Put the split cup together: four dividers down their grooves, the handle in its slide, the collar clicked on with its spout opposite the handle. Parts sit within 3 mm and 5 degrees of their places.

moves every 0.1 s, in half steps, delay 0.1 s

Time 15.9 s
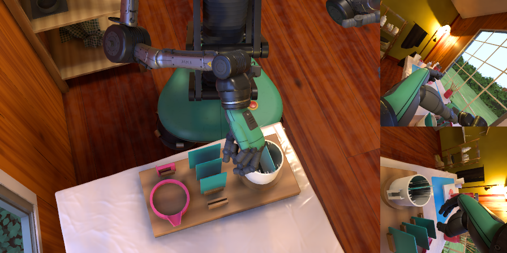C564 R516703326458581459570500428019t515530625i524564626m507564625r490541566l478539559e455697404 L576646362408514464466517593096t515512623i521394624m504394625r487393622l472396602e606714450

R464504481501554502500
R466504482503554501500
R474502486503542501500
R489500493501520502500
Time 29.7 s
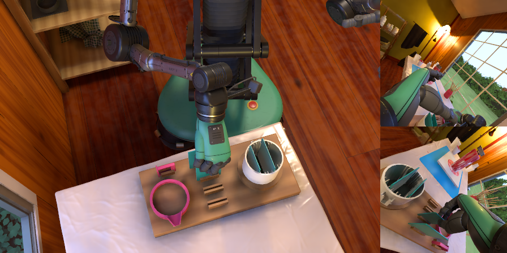C564 R504713330474596494528502404000t515538624i523553625m506552626r490540565l479539558e453701408 L576646362408514464466517593096t515512623i521394624m504394625r487393622l472396602e606714450

Ri499494497m499491495r500500497
Rr500500497l501500498
R501496502r500500497l500500498
R501494502i498495498r500500497l500500498
R500488500
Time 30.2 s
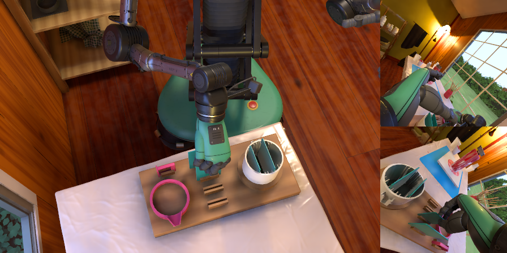C564 R504713330474596494528502404000t515539624i524552624m506552626r490540561l479540555e453701408 L576646362408514464466517593096t515512623i521394624m504394625r487393622l472396602e606714450

R500472500r500501497l500501498
R503452501500498500500
R509432501500482500500
R518418502500466500500r499501499l500501498
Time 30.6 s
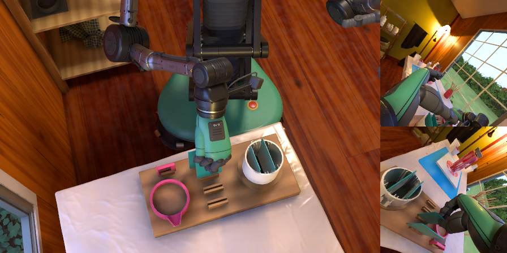C564 R504707330474596494529502404000t515539624i523553625m506551626r490541558l479540553e453699406 L576646362408514464466517593096t515512623i521394624m504394625r487393622l472396602e606714450

R522412503500456500500
R527414505502452499500
R534428505501448497500t501515495r500502499
R541446507499444498500e496464476
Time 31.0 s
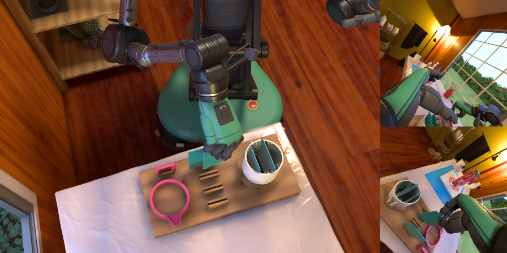C564 R509690331477596487555502417000t515539624i523553625m506551626r490541557l478541551e454692399 L576646362408514464466517593096t515512623i521394624m504394625r487393622l472396602e606714450

R545468508500444500500e488464479
R546484510500444500500e497474484
R550496510502444499500e504482488
R552500509501444497500e502476487
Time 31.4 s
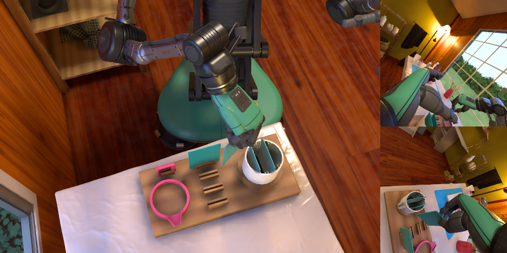C564 R519682332484597479584502445000t515539624i523553625m506552626r490543556l478541551e454685395 L576646362408514464466517593096t515512623i521394624m504394625r487393622l472396602e606714450

R554502509499444498500e503472484
R552504509499444498500e503466484
R552506509500444500500e506460481
R551504508500446500500e519462481
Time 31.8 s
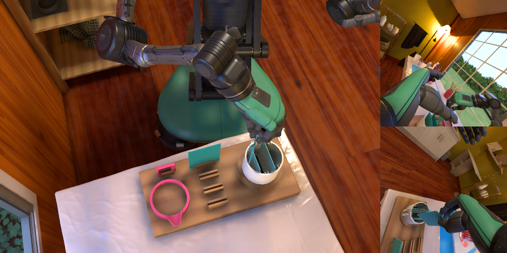C564 R530682334494597475599502484000t515539624i523553625m506552626r490543556l478541551e455679392 L576646362408514464466517593096t515512623i521394624m504394625r487393622l472396602e606714450

R552504509501446497500e536474483
R549502508501448497500
R532502506500466500500
hold
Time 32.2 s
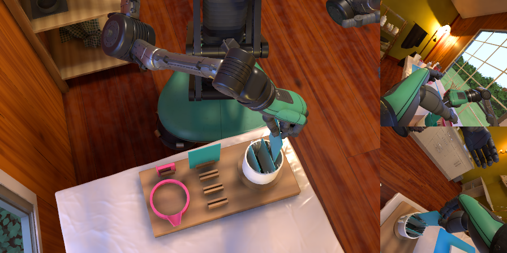C564 R541683335504597475597501523000t515539624i523553625m506552626r490543556l478541551e462672388 L576646362408514464466517593096t515512623i521394624m504394625r487393622l472396602e606714450

hold
Rt500515494m500490495
hold
hold
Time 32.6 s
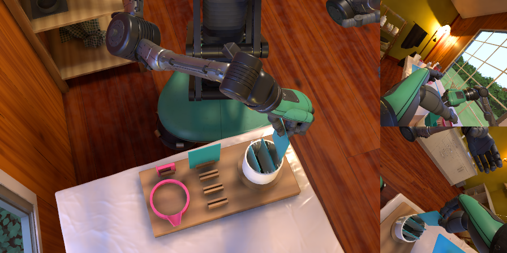C564 R543683336506597475596502529000t515539624i523553625m506551626r490543556l478541551e463671388 L576646362408514464466517593096t515512623i521394624m504394625r487393622l472396602e606714450

R500502500500494500500
R500504500500488500500
R500506500500484500500
R500508500500486500500
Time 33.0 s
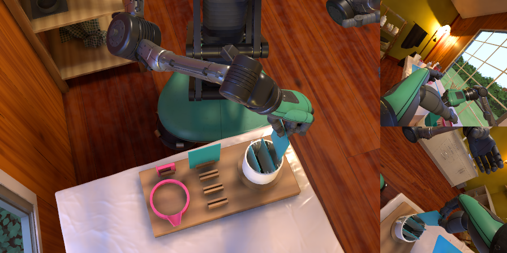C564 R543683336507597475595502533000t515539624i523553625m508551626r490543556l478541551e464671388 L576646362408514464466517593096t515512623i521394624m504394625r487393622l472396602e606714450

R500520500500490500500
R501530502
R500530500
R500522500
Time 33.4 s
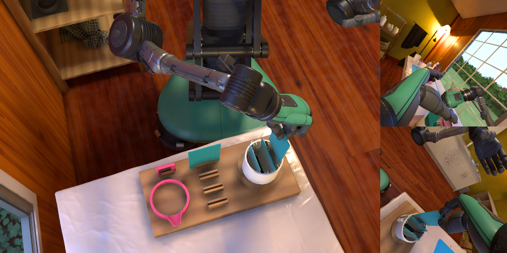C564 R543687336508597476592502540000t515539624i523553625m508551626r490543556l478541551e465672388 L576646362408514464466517593096t515512623i521394624m504394625r487393622l472396602e606714450

R500518500
R498516501
R498510501
Ri499495498m497490494
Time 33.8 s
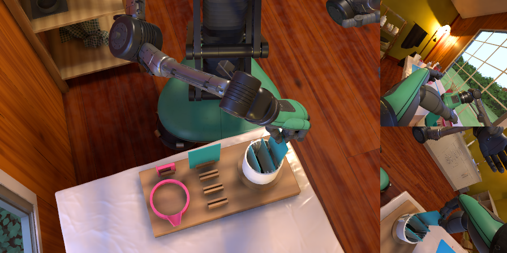C564 R543691336509597476592502539000t515539624i523553625m508551626r490543556l478541551e464674389 L576646362408514464466517593096t515512623i521394624m504394625r487393622l472396602e606714450

hold
hold
hold
hold
hold
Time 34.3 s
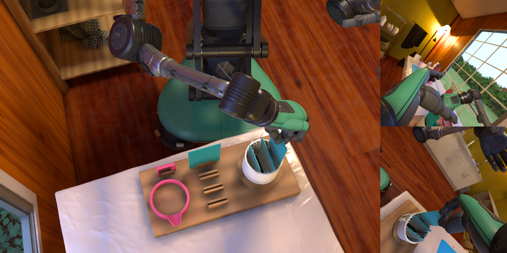C564 R543692336508597476592502539000t515539624i523553625m507551625r490543556l478541551e464675389 L576646362408514464466517593096t515512623i521394624m504394625r487393622l472396602e606714450

R500498500
hold
R501498502
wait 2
R500518500
R500536500
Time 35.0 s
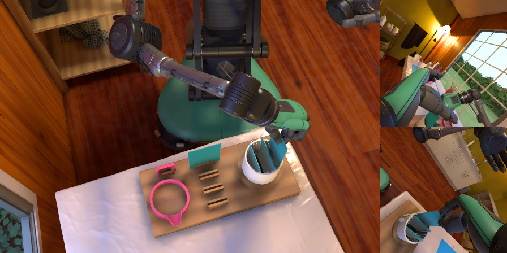C564 R543692336508597476592502539000t515539624i523553625m507551625r490543556l478541551e464675389 L576646362408514464466517593096t515512623i521394624m504394625r487393622l472396602e606714450

R500546500
R500544500
R501544502
R501542502
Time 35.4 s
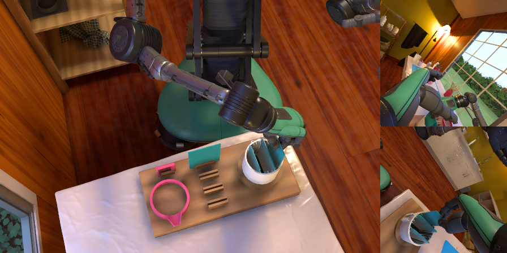C564 R543701336508597476592502540000t515539624i523553625m507551625r490543556l478541551e464679391 L576646362408514464466517593096t515512623i521394624m504394625r487393622l472396602e606714450

R500534500m498489494
R500524500
R500512500i500496499
hold
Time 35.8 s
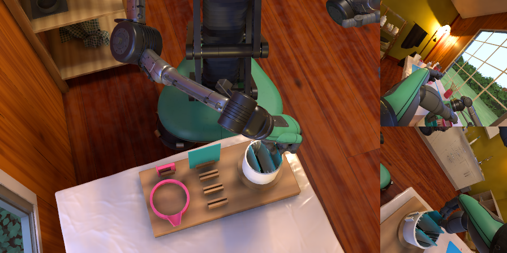C564 R543708336508597476592502540000t515539624i523553625m507551625r490543556l478541551e463682392 L576646362408514464466517593096t515512623i521394624m504394625r487393622l472396602e606714450

hold
Rt500511496i499496499m498492496
Rt500504499i499499500m499497499
Rt500499500i500501500m501500500
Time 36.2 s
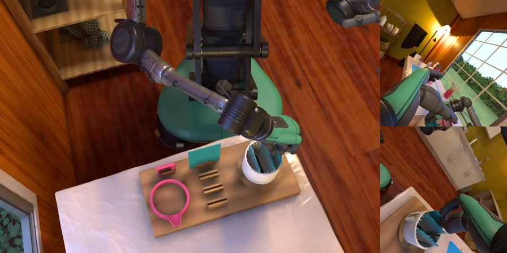C564 R543709336508597476592502539000t515539624i524554625m506551626r490543556l478541551e463682392 L576646362408514464466517593096t515512623i521394624m504394625r487393622l472396602e606714450

Rt500499500i500501500m501501500
Rt500499499i500502499m501502499
Rt500498499i500503499m500502499
Rt500498500i500502500
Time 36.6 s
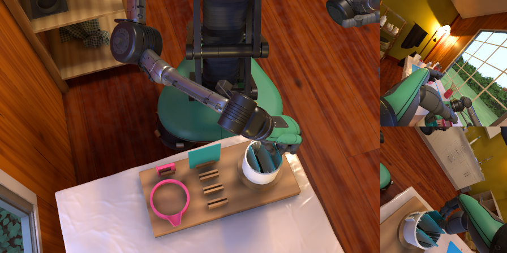C564 R543709336508597476592502539002t516537624i524555625m508553625r490543556l478541551e463682392 L576646362408514464466517593096t515512623i521394624m504394625r487393622l472396602e606714450

hold
R499496503
R496474501500504500500t500498500i500499500
R492454501500510500500t500499500m500501500r500499501l500500501
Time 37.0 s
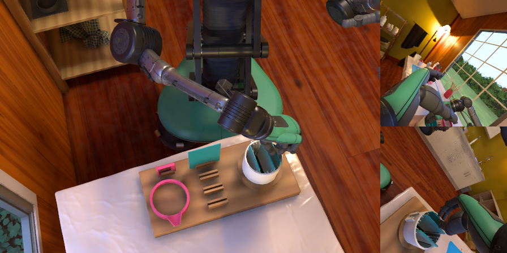C564 R543708336508597476592502539005t515536624i524557625m507554625r490543556l478541551e463682392 L576646362408514464466517593096t515512623i521394624m504394625r487393622l472396602e606714450

R477458502500528500500t500501500m499503500r500498504l500499503
R463480504500546500500r500499503l501497504
R453496506500554500500i500501500r500499506l501498505
R453500506500556500500l500499503
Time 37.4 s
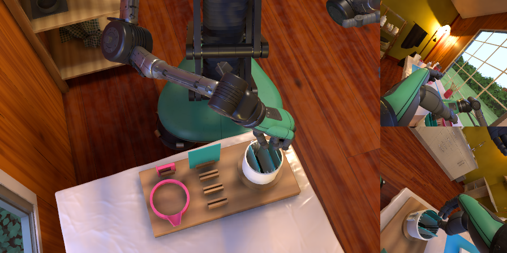C564 R537701336502597474599502516006t515536624i524556625m507557625r490541559l479539554e457683393 L576646362408514464466517593096t515512623i521394624m504394625r487393622l472396602e606714450

R454502503500556500500l500500502
R454504503500556500500r500500502l500500502
R454504503500556500500r500500502e460510520
R454502503500556500500r500500502l501500502
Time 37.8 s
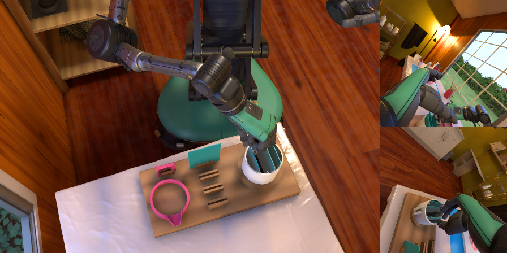C564 R527702337492597476597502475006t515536624i524557625m506557625r490541564l478539558e447687398 L576646362408514464466517593096t515512623i521394624m504394625r487393622l472396602e606714450

R454502503500556500500
R454504503500558500500r500499501
R453502504500558500500l500500501
R453502504501556502500
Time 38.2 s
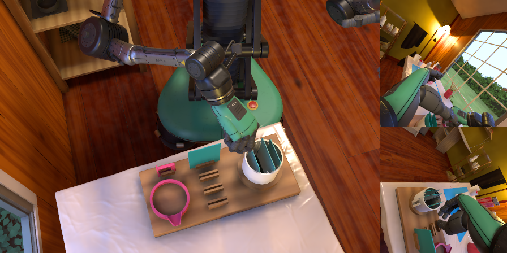C564 R517702338483597481578501438006t515536624i524557625m506557625r490540566l479539559e441689402 L576646362408514464466517593096t515512623i521394624m504394625r487393622l472396602e606714450

R452502502501556502500
R454502501501556502500
R454504501501556502500
R458504502501552502500
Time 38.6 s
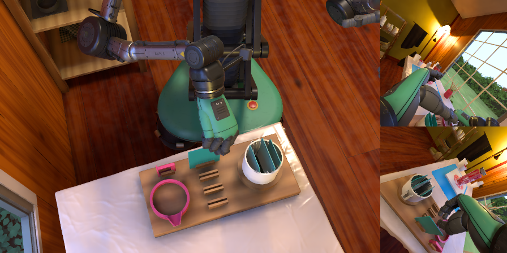C564 R506703339477597489547501412006t515536624i524557625m506557625r490540566l479539560e440691404 L576646362408514464466517593096t515512623i521394624m504394625r487393622l472396602e606714450

R473502503500534500500
R490500501
hold
hold
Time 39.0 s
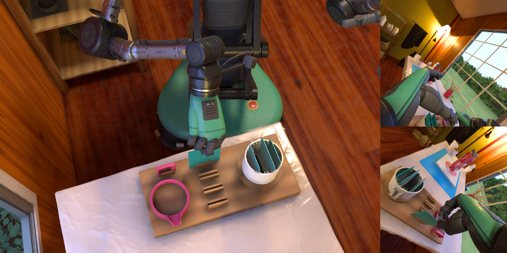C564 R501703339475597494528501404006t515536624i524557625m506557625r490540566l479539560e440692405 L576646362408514464466517593096t515512623i521394624m504394625r487393622l472396602e606714450

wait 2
R502510499t500494500i500506500m500506500
R503524497501498502500m500507500
R502534499
R500536500
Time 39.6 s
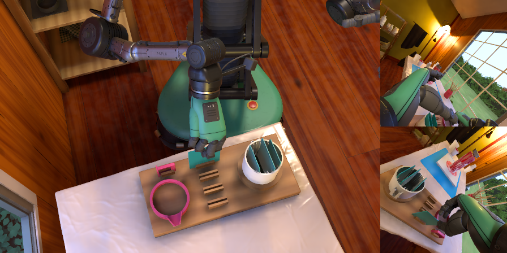C564 R502706339474596494529501404014t515532624i524562625m506562625r490540566l479539560e440693405 L576646362408514464466517593096t515512623i521394624m504394625r487393622l472396602e606714450

R500530500
R500520500
R500510500
hold
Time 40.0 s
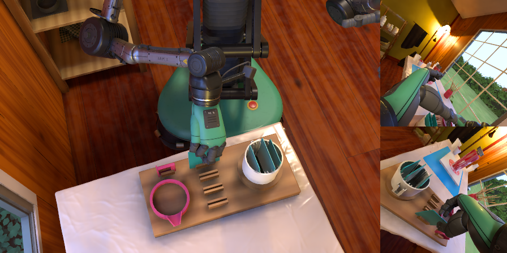C564 R502712339474596494529502404018t515530624i524563625m506564625r490540566l479539560e440695407 L576646362408514464466517593096t515512623i521394624m504394625r487393622l472396602e606714450

hold
hold
Rt500504500i500495500m500495500
hold
Rt500504500i500495500m500495500
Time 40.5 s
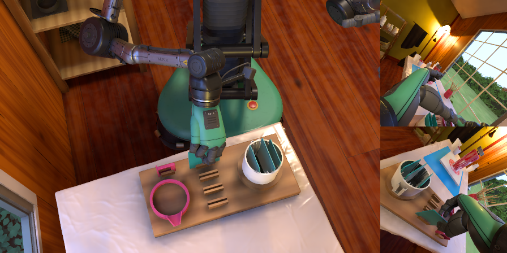C564 R502713339474596494529502404014t515532624i524561625m507562625r490540566l479539560e440695407 L576646362408514464466517593096t515512623i521394624m504394625r487393622l472396602e606714450

Rt500504500i500495500m500495500
Ri500495500m500495500
Rt499504500i500495500m500495500
Rt499504500i500495500m500495500
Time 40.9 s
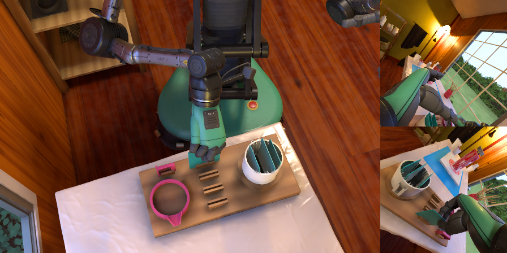C564 R502713339474596494529502404003t516537624i524555626m507555625r490540566l479539560e440695407 L576646362408514464466517593096t515512623i521394624m504394625r487393622l472396602e606714450

Rt500504500m500496500
Rt500503499i499498499m500499499
Rt501510496i498496497m499497497r500501498l500501498
Rt502515494i498493497m499494496r500500497l501500497
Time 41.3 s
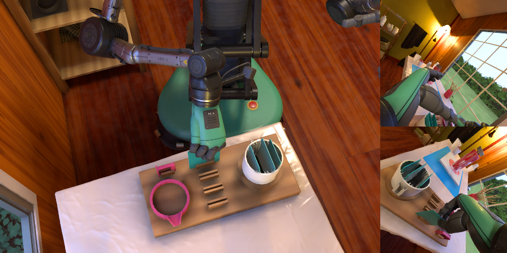C564 R502712339474596494529502404000t515538625i524553626m507553625r490540566l479539560e440695407 L576646362408514464466517593096t515512623i521394624m504394625r487393622l472396602e606714450

Ri498493497r500500497l501501497
Ri498492497r500500497l501501497
Rr500500497
R501496502r500500497l500500498
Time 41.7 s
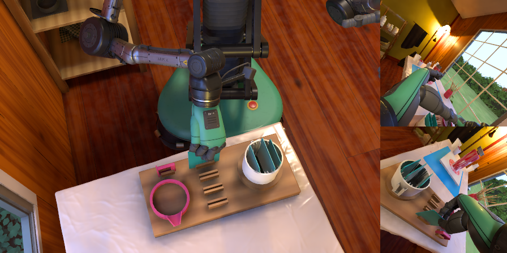C564 R502713338474596494529502404000t515539624i523553625m506553625r490540562l479540556e440695407 L576646362408514464466517593096t515512623i521394624m504394625r487393622l472396602e606714450

R501492502r500500497l500500498
R500480500
R500464500r500501497l500501498
R504444501500490500500
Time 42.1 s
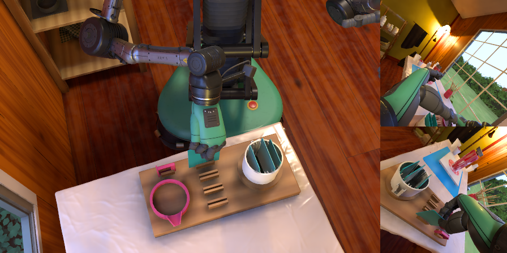C564 R502710339474596494529502404000t515539624i523553625m506553625r490540559l479540553e440694407 L576646362408514464466517593096t515512623i521394624m504394625r487393622l472396602e606714450

R513426502502474499500
R522414501502462499500r499501499l500501499
R525410500500454500500e500458470
R527420499499448498500e501462472
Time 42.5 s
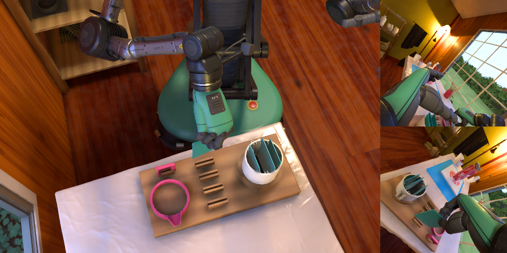C564 R505694339476597489548502412000t515539624i523553625m506553625r490542557l478542552e441689402 L576646362408514464466517593096t515512623i521394624m504394625r487393622l472396602e606714450

R531438498499446498500t501513495r500502499l500500499e505470479
R537462498502446499500
R540474494499446498500
R540488494499444498500
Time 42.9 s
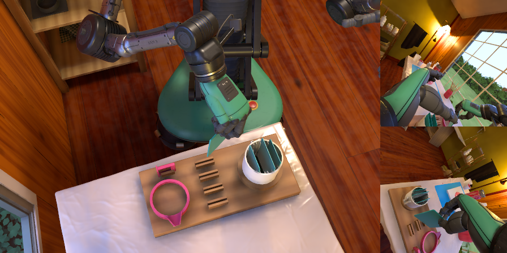C564 R513683338482597482578502437000t515540624i523553625m506553625r490543556l478542551e443682397 L576646362408514464466517593096t515512623i521394624m504394625r487393622l472396602e606714450

R540496493499444498500
R542500492499444498500
R542502492499446498500
R544504493500446500500
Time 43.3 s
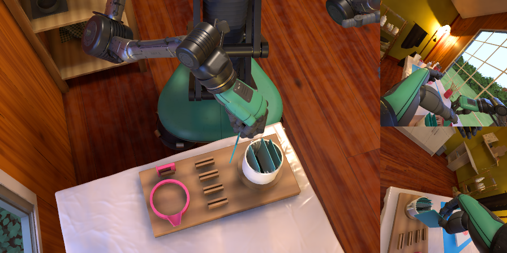C564 R522682336492597476596501474000t515540624i523553625m506553625r490543556l478542551e447680394 L576646362408514464466517593096t515512623i521394624m504394625r487393622l472396602e606714450

R544504491500446500500
R542502492499444498500
R542502492499444498500
R532502495499456498500
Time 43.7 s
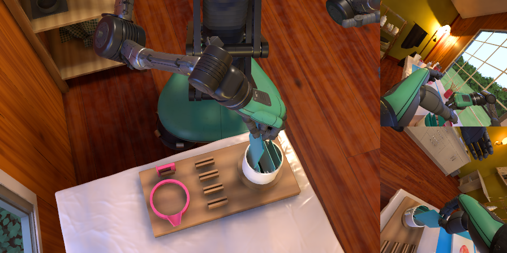C564 R531683334503597475599501514000t515540624i523553625m506553625r490543556l478542551e455677391 L576646362408514464466517593096t515512623i521394624m504394625r487393622l472396602e606714450

R516502499
hold
hold
R498498501500500500500
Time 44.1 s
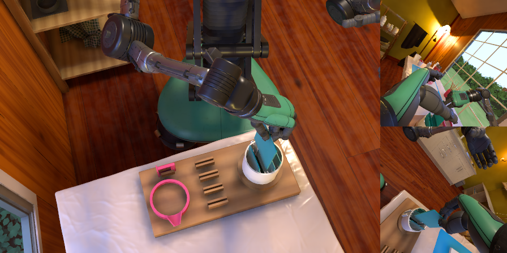C564 R535683334507597475596500528000t515540624i523553625m506553625r490543556l478542551e460674389 L576646362408514464466517593096t515512623i521394624m504394625r487393622l472396602e606714450

hold
R500500500
R500504500501498497500e494500500
R498506501502498495500e487498500
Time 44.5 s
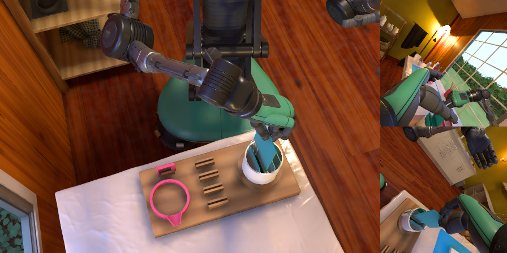C564 R535683334507597476596500528000t515540624i523553625m506553625r490543556l478542551e460674389 L576646362408514464466517593096t515512623i521394624m504394625r487393622l472396602e606714450

R497506499504498492500e485498501
R497512499502498493500
R500524500501498497500
R501528502
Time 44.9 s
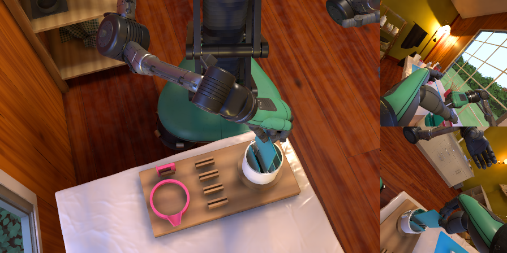C564 R535686334512597477595496530000t515540624i523553625m506553625r490543556l478542551e457674389 L576646362408514464466517593096t515512623i521394624m504394625r487393622l472396602e606714450

R500524500
R500520500
R498518501
R498512501
